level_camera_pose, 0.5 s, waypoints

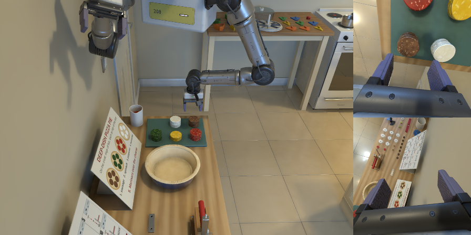R -199 317 828, 4 70 -71, -85 -35 -40, 94. L 93 921 1322, 0 100 0, -100 0 -3, 69. Base. Camera 1044, 1 60 80, 100 -1 0
R450579457504570429415465460094 L523730581500600500400500497069 B500500500

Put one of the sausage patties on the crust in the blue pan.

L526735580500600500400500497069
